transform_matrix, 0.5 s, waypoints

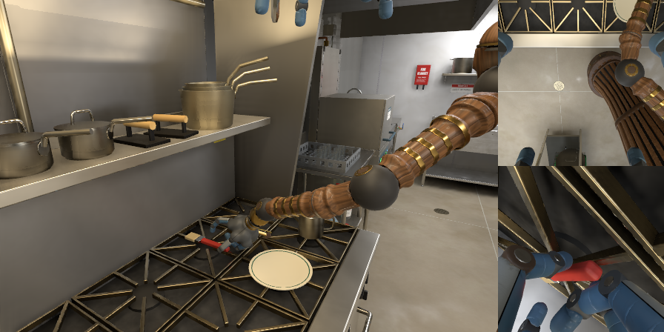R 775 -656 958, 47 -47 -74, 71 71 0, 35, tips 0 -28 179, -25 0 126, 0 27 179, -80 0 179. L 668 -121 1731, 0 0 -100, 0 -100 0, 195, tips 0 110 179, 110 0 179, 0 -110 179, -110 0 179. Camera 917 374 1629, -22 -93 -31, -97 23 0
right matrix: -0.527 0.705 0.474 0.775 0.521 0.709 -0.475 -0.656 -0.671 -0.003 -0.741 0.958; gripper: 0.035; thumb: 0.000 -0.028 0.179; index: -0.025 0.000 0.126; middle: 0.000 0.027 0.179; ring: -0.080 0.000 0.179
left matrix: 1.000 0.001 -0.002 0.668 0.001 -1.000 0.002 -0.121 -0.002 -0.002 -1.000 1.731; gripper: 0.195; thumb: 0.000 0.110 0.179; index: 0.110 0.000 0.179; middle: 0.000 -0.110 0.179; ring: -0.110 0.000 0.179

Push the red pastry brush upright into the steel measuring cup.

right matrix: -0.527 0.705 0.474 0.775 0.522 0.709 -0.474 -0.655 -0.671 -0.003 -0.742 0.958; gripper: 0.023; thumb: 0.000 -0.020 0.179; index: -0.025 0.000 0.125; middle: 0.000 0.022 0.179
left matrix: 1.000 0.001 -0.001 0.668 0.001 -1.000 0.001 -0.121 -0.001 -0.001 -1.000 1.731
